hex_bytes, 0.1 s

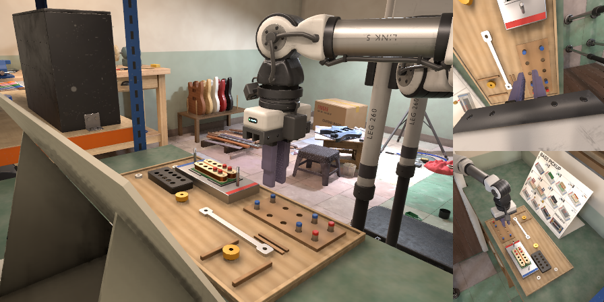R 84 227 534, 0 100 0, 77 0 64, 16. Camera 316, 0 32 95, 100 -1 0

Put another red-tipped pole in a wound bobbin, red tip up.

6F1802816800800800DB0
